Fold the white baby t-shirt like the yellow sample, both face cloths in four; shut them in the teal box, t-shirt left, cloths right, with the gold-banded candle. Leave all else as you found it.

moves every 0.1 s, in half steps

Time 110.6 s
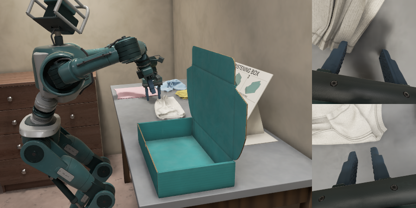C517 R490596608525597506521500402025e471534530 L489624676503600501402503478058e431557723

L503474500
L510470500
L522472502
L532478505
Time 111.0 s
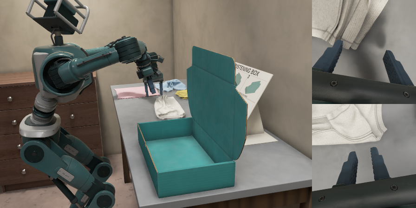C517 R490596608525597506521500402025e471534530 L491618676503600501402503478072e431555722

L538488504
L542496505
L543500506
L541502506
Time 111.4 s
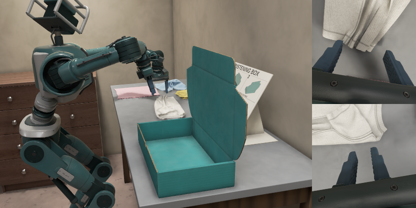C517 R490596608525597506521500402025e471534530 L499617677503600501402503479072e435555718

L535504507
L526508505
L519518502
L512528501
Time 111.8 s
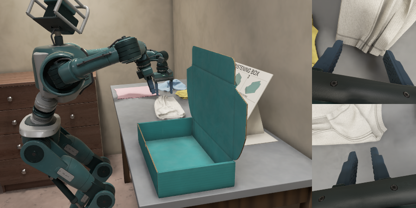C517 R490596608525597506521500402025e471534530 L505618678503600501402503478072e439556714

L506532502e505508494
L503526502
L502514501
hold
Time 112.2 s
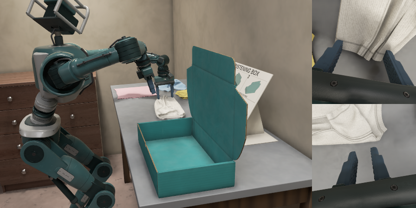C517 R490596608525597506521500402025e471534530 L506624678503600501402503478072e439558713

L500500500
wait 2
L500502500
L500504500
L500506500
